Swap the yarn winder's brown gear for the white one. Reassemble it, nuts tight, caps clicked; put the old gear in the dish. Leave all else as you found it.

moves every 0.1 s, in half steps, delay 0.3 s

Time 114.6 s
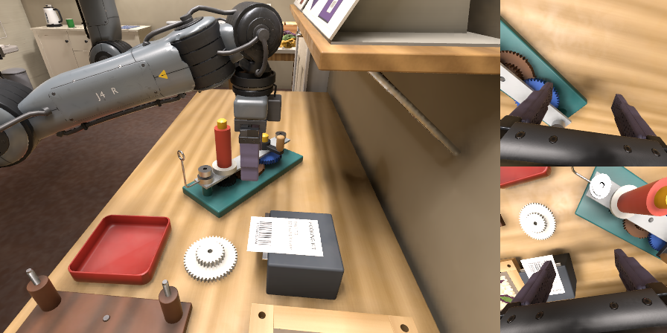C533 R498567357500600500509500600094e414537335 L494578432500600500509500600094e407540443

hold
B499502496
B497507485
B495513471
B493519457
B491525446
B489529437
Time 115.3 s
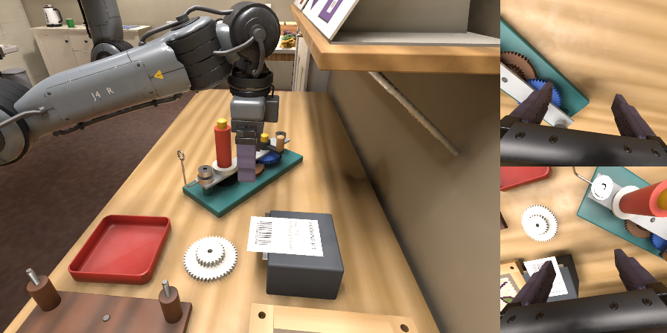C533 R496567356500600500513500599094e412537335 L495578431500600500512500599094e407540443

B489531432
B489532429
B489532429
B489531432
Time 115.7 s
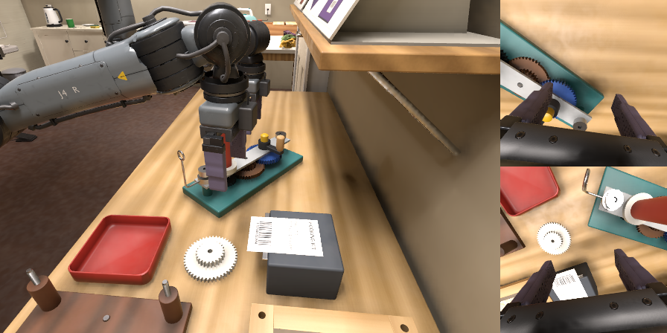C533 R486567349500600500530500596094e401537343 L498578423500600500529500596094e413540450

B490528439
B491523449
B493517461
B496511474
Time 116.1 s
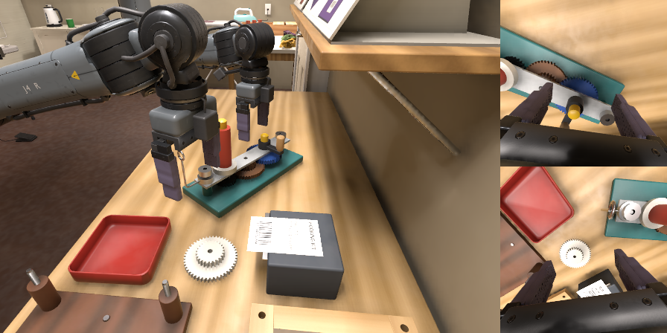C533 R472567344500600500549500587094e387537356 L499579413500600500549500587094e423540458

B498505488
hold
hold
hold
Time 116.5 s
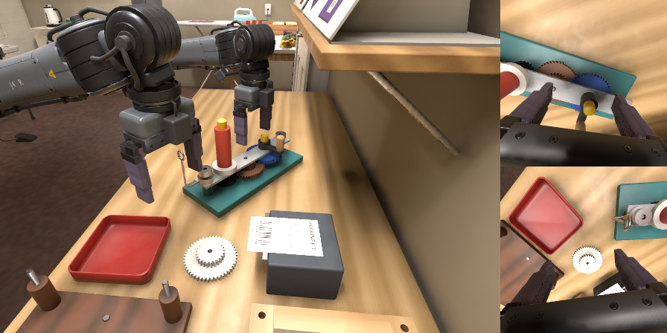C533 R465567342500600500558500581094e380537364 L499579408500600500558500582094e429540461

hold
hold
L502496496496502494500
L504490494492504490460
L502490496492504490460
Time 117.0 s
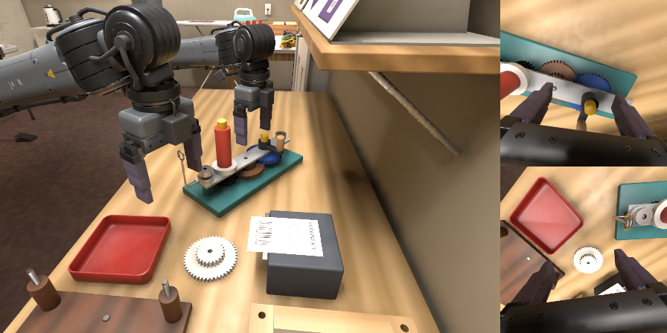C533 R465567342500600500558500581094e380537364 L499578408500600500558500581094e429540461

L502492496492504490460
L502494496492504490500
L504494496492504488500
L502494494490506486460
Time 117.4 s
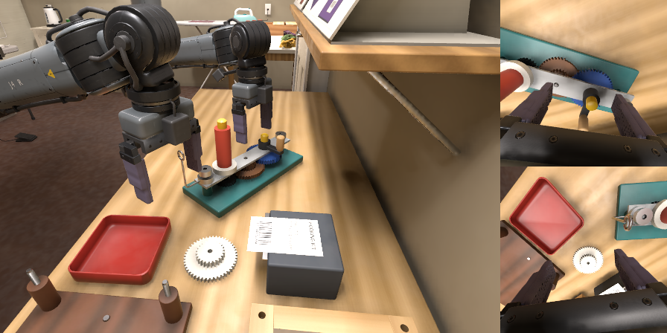C533 R464567342500600500558500581094e380537365 L500577407506600495560500580094e427540463

L502494494488506484460
L502496494484508482460
L502494492482508480460
L500496492482508478462
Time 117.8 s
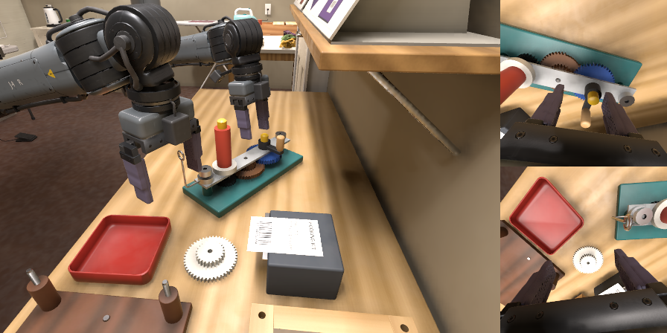C533 R465567342500600500558500581094e380537365 L500575406515598488563500578055e424540468

R502498502498500498460 L500498492482508480500
R516488516490498488460 L500500492484508484500
R528478528484496476460 L498502490486506486500
R538476542482496472500 L500502494488504488500
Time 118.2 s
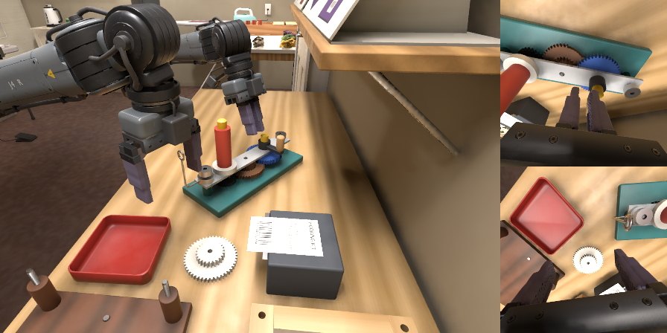C533 R464567342500600500558500581094e380537365 L501574404528593475567499574010e422539479

R540478554482494474460 L498504496488504490500
R538478558486492478462 L498504492490502492500
R534476558490492482500 L498504492490502490500
R530472558492490484500 L498510486480506482500
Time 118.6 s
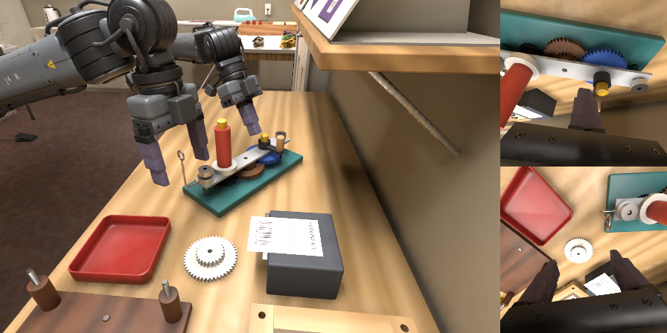C533 R469564346512599491557500582082e376537361 L500574403536587465570499571000e424537492

R527468564494486488500 L494518480470508474500
R527462578496476490500 L492520482470506472500e488482542
R527458590498468492500 L494516488474504474500e484488526
R521484578498464494500 L496510494484502484500e488494512
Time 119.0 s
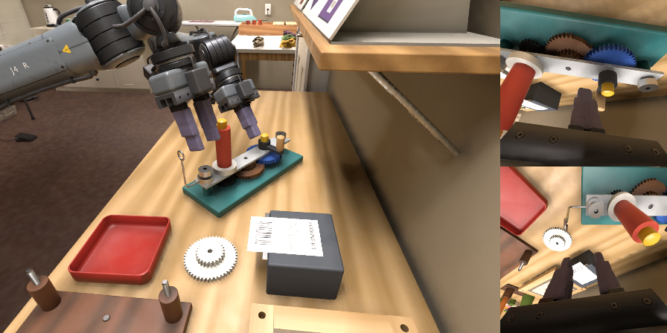C533 R478558361530594482551500586036e378536354 L500576400543577454573500569000e426534501

R512516556500466496500 Le494498504
R506518528500480498500
R502506508500494498500
hold
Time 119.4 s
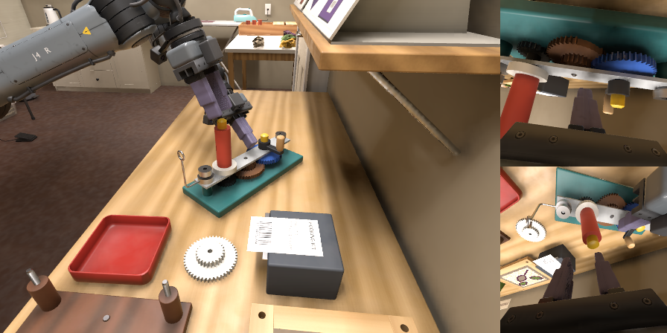C533 R483550377538591486534500594036e383535357 L499579398553560440575500566000e423532507

hold
R500520498 L502516498
R500538496500500500464 L504534496
R498530498 L502534496
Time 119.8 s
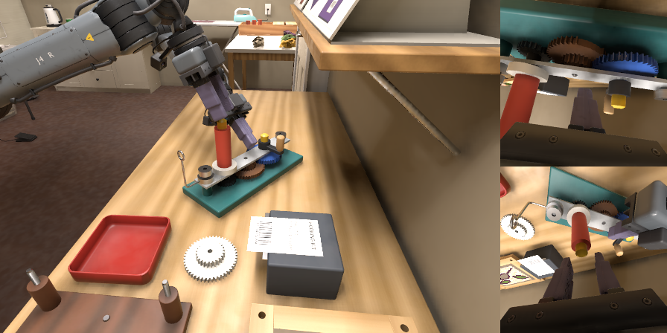C533 R484553382541591490522500597036e381536359 L499580397553559439575500566000e423532507

L504526496
L504520498
hold
hold
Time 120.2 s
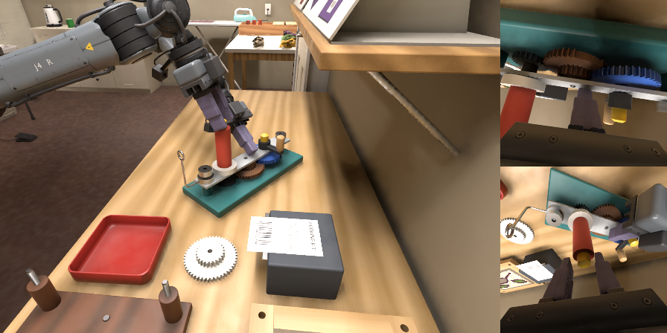C533 R484559382541591490522500598036e380536358 L499584397554559439575500566000e423532505

hold
hold
hold
R496490500
R496480500
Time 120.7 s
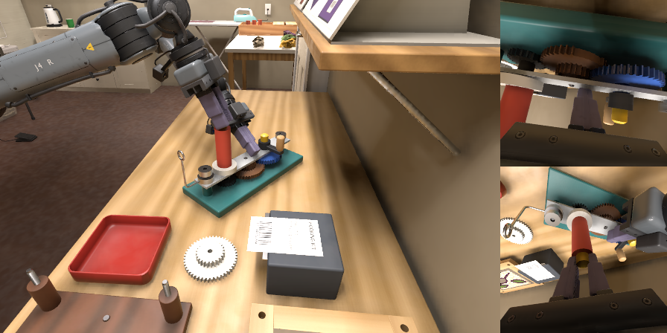C533 R484559382541591491522500598019e380536358 L500584396554557438575500566000e423533505

R496466500
R496472500
R496484500
R498494500
hold
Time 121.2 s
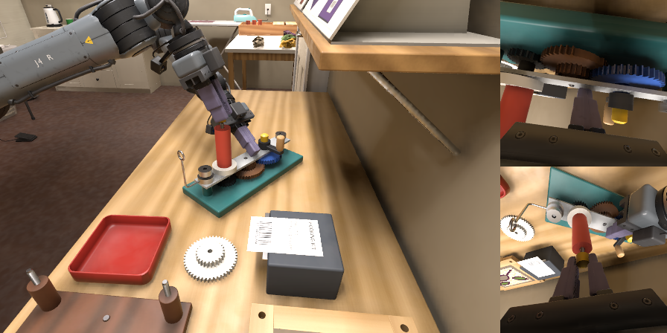C533 R484554382541591491522500597019e380536359 L500584396554557438575500566000e423533505

hold
R480502504500492500500 L492504504
R458508510500482500500 L492484504
R434532521500478498500 L498454506510496510500
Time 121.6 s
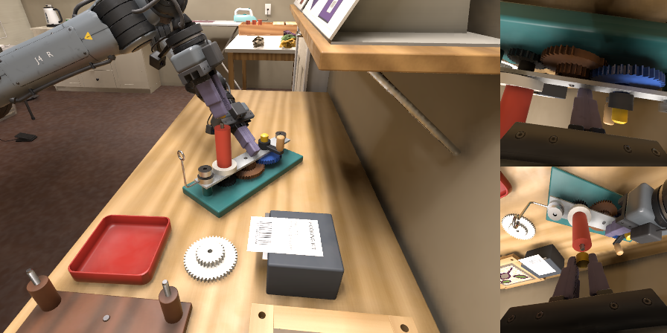C533 R484553382541591490522500597019e381536359 L500584396554557438575500566000e423533505

R424554525500476498500 L504436512518488518536
R422570529500476500500 L508452522528482528500
R426574531502478500500 L516474532536478538500
R432580531500482500500 L528486536538480542500
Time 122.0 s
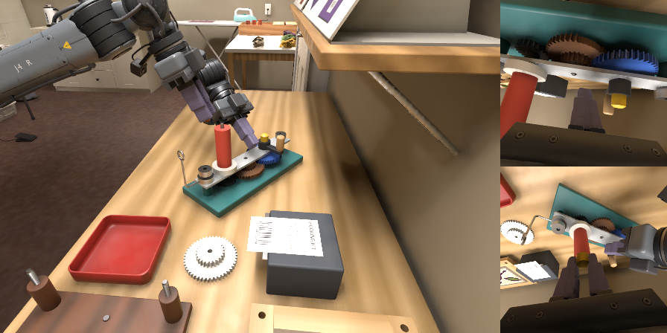C533 R473557385543590496509500600019e371538360 L500578397552563443573500568000e423533505

R440586528500486502500 L532494536538486544500
R452594522500488502500 L524510526532492540500
R464598522502492502500 L514520514524496530500
R476588516502494500500 L508516508514498516500
